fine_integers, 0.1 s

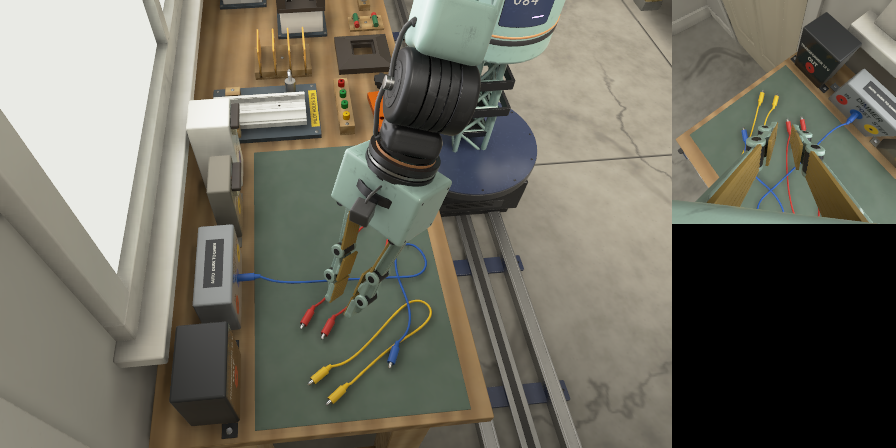R 867 -520 850, 23 -28 -93, -75 -66 1, 27. Base. Camera 1227 -571 1546, -58 5 -82, 10 100 0
86693,-51998,85027,26748,-12045,4985,2678,0,0,0

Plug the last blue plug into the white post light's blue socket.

88685,-49077,84627,28150,-9745,5309,2678,-4,-3,2
